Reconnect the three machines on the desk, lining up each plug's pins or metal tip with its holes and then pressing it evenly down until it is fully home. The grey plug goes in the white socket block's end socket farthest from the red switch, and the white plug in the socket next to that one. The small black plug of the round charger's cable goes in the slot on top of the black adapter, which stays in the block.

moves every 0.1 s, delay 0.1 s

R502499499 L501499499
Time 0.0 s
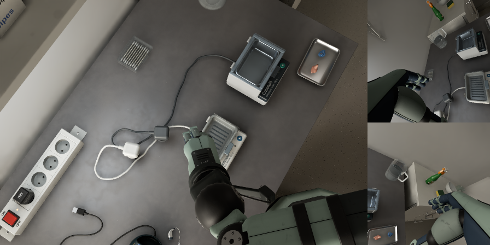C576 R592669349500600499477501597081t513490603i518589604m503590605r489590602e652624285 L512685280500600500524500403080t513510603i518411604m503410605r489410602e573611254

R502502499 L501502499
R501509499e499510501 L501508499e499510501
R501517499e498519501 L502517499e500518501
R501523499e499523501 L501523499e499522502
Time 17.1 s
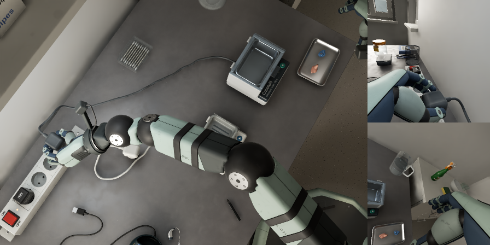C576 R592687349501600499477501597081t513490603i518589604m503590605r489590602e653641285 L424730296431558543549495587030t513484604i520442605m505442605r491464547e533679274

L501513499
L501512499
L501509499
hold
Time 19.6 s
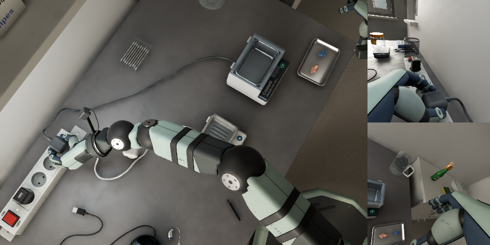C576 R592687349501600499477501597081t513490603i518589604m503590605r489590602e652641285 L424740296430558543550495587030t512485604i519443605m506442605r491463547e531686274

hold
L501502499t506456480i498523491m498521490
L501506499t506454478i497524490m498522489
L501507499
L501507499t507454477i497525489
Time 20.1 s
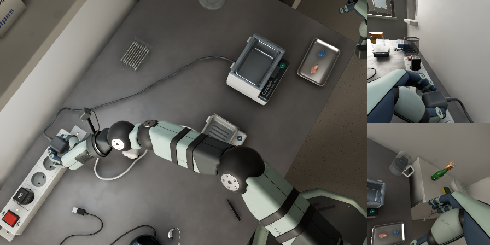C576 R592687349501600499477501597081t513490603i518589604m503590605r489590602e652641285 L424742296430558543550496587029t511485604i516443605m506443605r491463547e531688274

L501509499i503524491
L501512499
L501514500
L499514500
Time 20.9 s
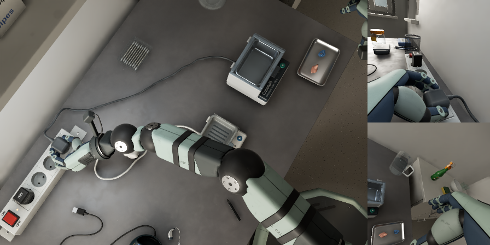C576 R593687349500600499477501597081t513490603i518589604m503590605r489590602e652642285 L424744296429556543550496587029t516485605i523444605m507443604r491463547e531691274

Li495523491
hold
hold
L499507500
L499502500
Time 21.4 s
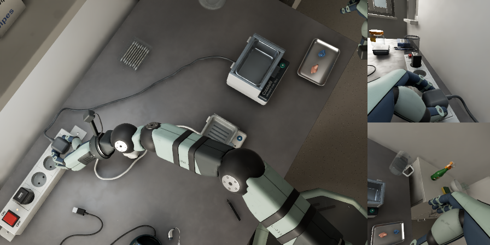C576 R593687349500600499477501597081t513490603i518589604m503590605r489590602e652642285 L424744296429556544550496586029t516485604i518443605m506443604r491463547e531690274

L498498500
L499494499
L499494499
hold
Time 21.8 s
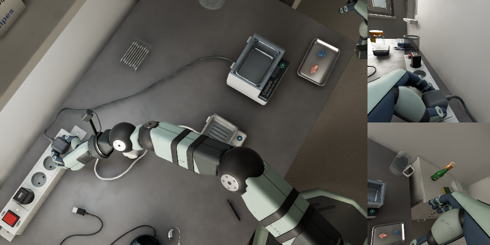C576 R592687349501600499477501597081t513490603i518589604m503590605r489590602e652642284 L424743296431558543550495586029t513485604i517443605m505443604r491463547e531688274

hold
L500497499
L500499499t504463486i500518494m499517493
Lt501486497i500506498m500506498
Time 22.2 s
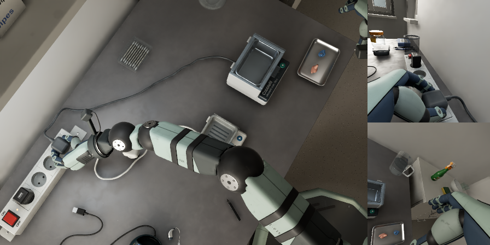C576 R592687349501600499477501597081t513490603i518589604m503590605r489590602e652641284 L424743296431558543550495587029t513485604i517443605m505443604r491463547e531688274

Lt500501500i499500500m501500500
Li499499500m501500500
Lm500499500
Lt500499500i500499500
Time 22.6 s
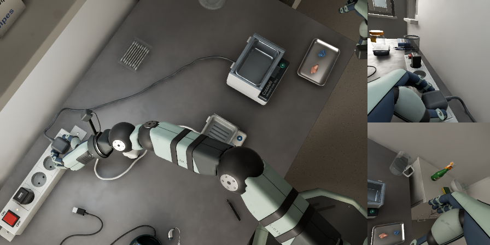C576 R592687349501600499477501597081t513490603i518589604m503590605r489590602e652641285 L424743296430558543550495587034t513488604i517442605m505441605r491463547e531688274

Lt500501500i500497500m500497500
L501499499t500504499i501493500m500493500r500501502
Lt500506499i502490500m500490500r500501504
Lt500505500i502490500m500490500r500501504
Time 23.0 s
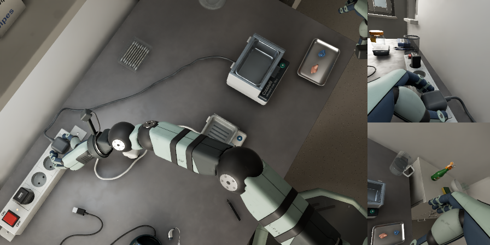C576 R592687349501600499477501597081t513490603i518589604m503590605r489590602e652641285 L424743296430558543550495587043t513491604i518435605m505435605r491464548e531688274

Lt500502501i502494500m500494501r500501505
Lr500501504
L502497499t500498500r500501504e503503503
L507491496m500501500r500501503
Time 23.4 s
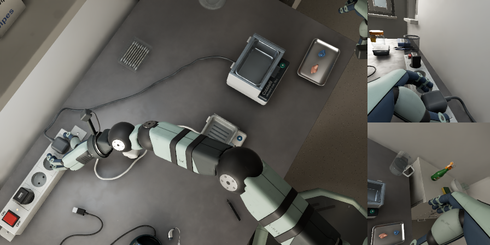C576 R592687349501600499477501597081t513490603i518589604m503590605r489590602e653641285 L424743296430557543550495587051t513493605i519429605m505429606r492466554e531688275

L512485493
L514481492
L514482493
L509488495
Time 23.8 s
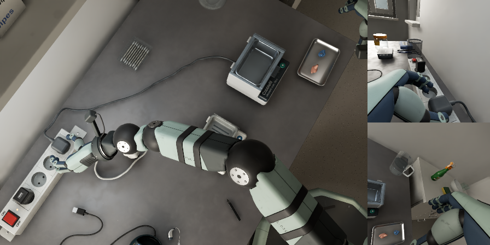C576 R592687349501600499477501597081t513490603i518589604m503590605r489590602e653641285 L429736293430558543550495587050t513492604i519429605m505430606r492466555e536678276

L503495498
hold
hold
L516489492t500502500i500499500m500498500
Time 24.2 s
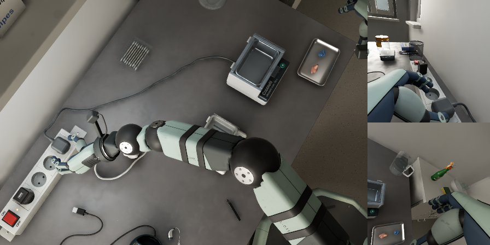C576 R592687349501600499477501597081t513490603i518589604m503590605r489590602e652641285 L429736293430558543550495587050t513492604i519429605m505430606r492466556e536677276

L532479486499499501500t500505500i500495500m500495500
L544476491497496501500t500508500i500492500m500492500
L549482498495492500500t500508500i500492500m500492500
L551489502496490499500
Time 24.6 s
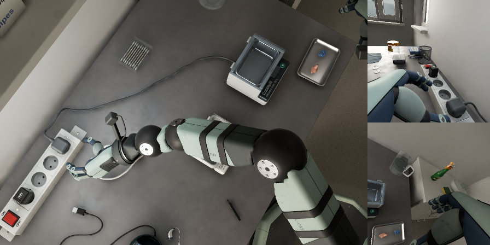C576 R592686349501600499477501597081t513490603i518589604m503590605r489590602e653641285 L446728289428559537545499590063t513499604i520422606m505422606r492466556e549663279

L552494503498490498500e537488511
L553500502499490497500e535493510
L554505502499490497500
L553511503499490497500
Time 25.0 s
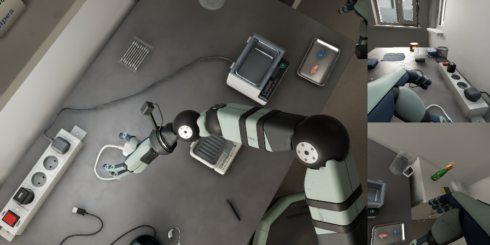C576 R592687349501600499477501597081t513490603i518589604m503590605r489590602e652642284 L468727290426562525531500595069t513501604i520420605m505420606r492466556e564658283

L547514503499491498500
L530510501499494498500
L511504500
hold
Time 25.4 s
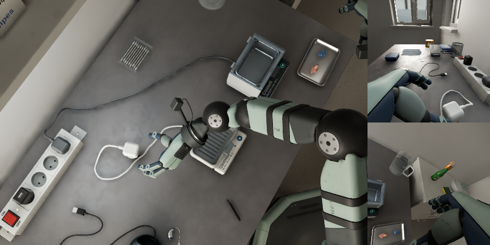C576 R592687349501600499477501597081t513490603i518589604m503590605r489590602e652642284 L481732291425564518523500597069t513501604i520420605m505420606r492466556e570658285

hold
hold
hold
L493504502
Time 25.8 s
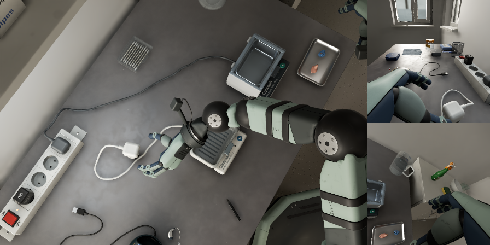C576 R592687349501600499477501597081t513490603i518589604m503590605r489590602e652641284 L481732291426564518523500597069t513501604i520420605m505420606r492466556e570659285

L484508505500499500500
L481511506
L484512505500499501500
L489513503
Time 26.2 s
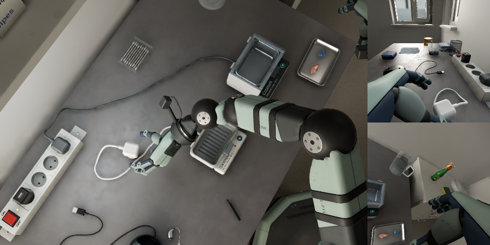C576 R591687349501600499477501597081t513490603i518589604m503590605r489590602e652642284 L474737294425564516521500598069t513501604i520420605m505420606r492466556e564666287

L493513501
L494514501
L494514501
L496509500
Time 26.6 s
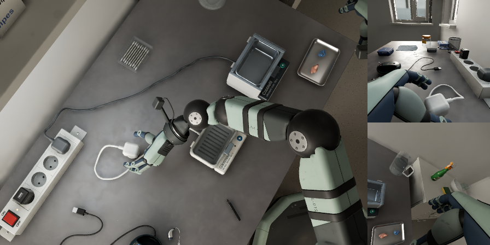C576 R592687349501600499477501597081t513490603i518589604m503590605r489590602e652641284 L470743294425564516521500598069t513501604i520420605m505420606r492466556e561672289

hold
hold
Lt500497500i500501500m500501500
Lt500494500i500504500m500504500
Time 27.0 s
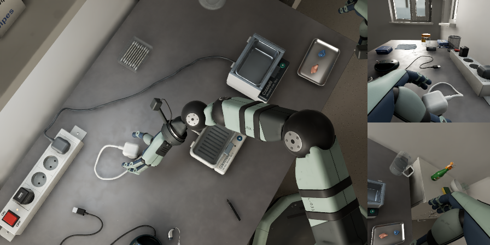C576 R592687349501600499477501597081t513490603i518589604m503590605r489590602e652641284 L470744295425564516521500598068t513501604i520420605m505420606r492466556e560673289

Lt500494500
Lt500494500i500504500m500505500
Lt500494500i500504500m500505500
Lt500494500i500504500m500505500
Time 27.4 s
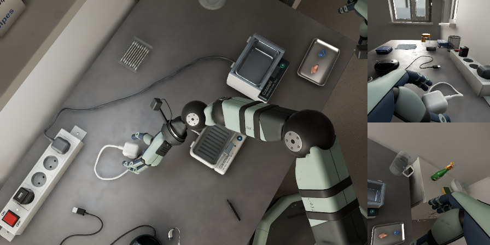C576 R592687349501600499477501597081t513490603i518589604m503590605r489590602e652641284 L470744295425564516521500598056t513494604i519425605m505426606r492466556e560673289

Lt500495500i500504500m500505500
Lt500495500i500504500m500505500
Lt500495500i500504500m500505500
Li500504500m500505500
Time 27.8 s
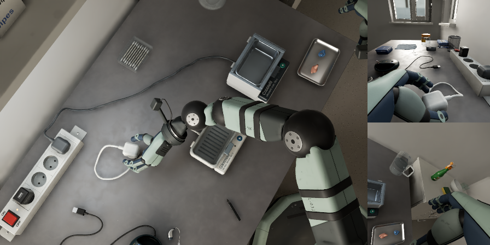C576 R592687349501600499477501597081t513490603i518589604m503590605r489590602e652641284 L470744295425564516521500598044t513488604i519430605m505432606r492466556e560673289

Lt500496500i500505500m500505500
Lt500497500i500505500m500506500
Lt500497500i500505500m500506500
Lt500497500i500505500m500506500
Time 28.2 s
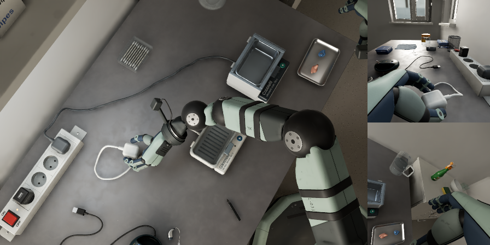C576 R592687349501600499477501597081t513490603i518589604m503590605r489590602e652641284 L470744295425564516521500598035t513485604i519436605m505438606r492466556e560673289

Lt500501500i500505500m500501499
Li500505500
Lt500499500i500501500m500502499
Lt501484497i500505499m500508498r500500499
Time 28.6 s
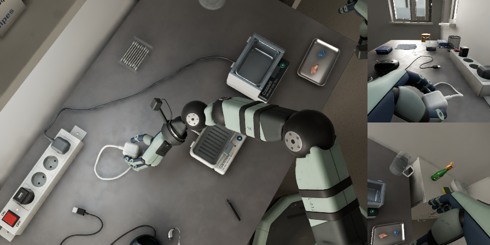C576 R592687349501600499477501597081t513490603i518589604m503590605r489590602e652641284 L470744295425564516521500598034t513487605i520440606m505439605r492466556e560673289

Lt503471492i499511497m500514496r500500497
Lt504464487i498516495m500517494
Li498517495m499518493
Lt503465487i498518495m499519493r500500498
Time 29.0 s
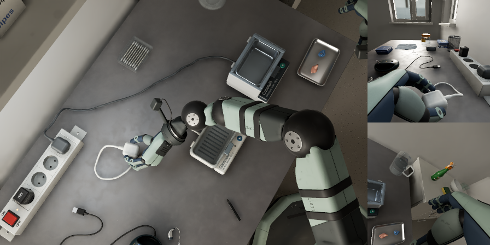C576 R592687349501600499477501597081t513490603i518589604m503590605r489590602e652641284 L470744295425564516521500598030t513483604i519440605m505441605r492466553e560673289

Lr500500498
Lr500500498
hold
L501497499t503465486r500500498
L499486498
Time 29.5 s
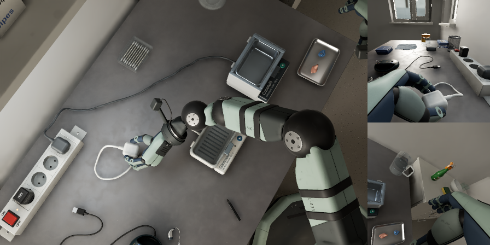C576 R592687349501600499477501597081t513490603i518589604m503590605r489590602e652641284 L470744295425564516521500598030t513483605i519441605m505441605r492466550e560673289

L496473496
L491468491500502500500r500499498
L486468486500503500500
L481472480500505500500
